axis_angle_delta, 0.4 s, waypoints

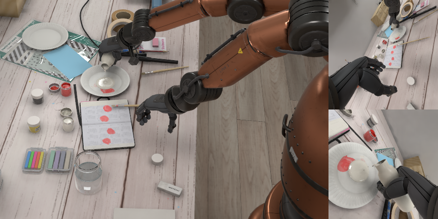R 716 -288 33, -2 -21 -98, 99 -14 1, 0, tips 14 37 100, 18 43 103, 5 36 101, -11 40 100. L 548 73 157, 0 -1 -100, -87 50 0, 55, tips 13 -6 104, 18 -73 105, 4 -73 105, -11 -73 102. Camera 538 1021 1111, 0 -72 -69, -100 -6 6

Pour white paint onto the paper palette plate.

right position: 0.0 0.0 0.0; thumb: 0.4 2.7 -1.6; index: -0.2 -1.9 -0.9; middle: 0.0 -0.2 -0.1; ring: 0.0 -0.1 0.0
left position: 0.0 0.0 0.0; gripper: 5.5; thumb: 0.0 0.0 0.0; index: 0.0 -0.1 0.0; middle: 0.0 0.0 0.0; ring: 0.0 0.1 0.0
